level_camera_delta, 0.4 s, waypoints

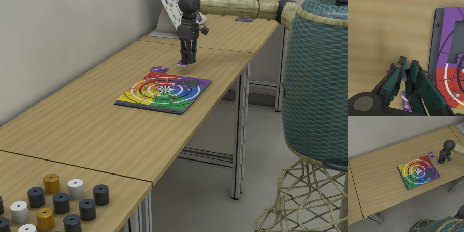R 54 680 2015, 0 100 -1, -60 -1 -80, 11. Base. Camera 747, 0 43 90, 100 1 0

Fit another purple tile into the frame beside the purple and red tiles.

R496490381500507499496 B500500500
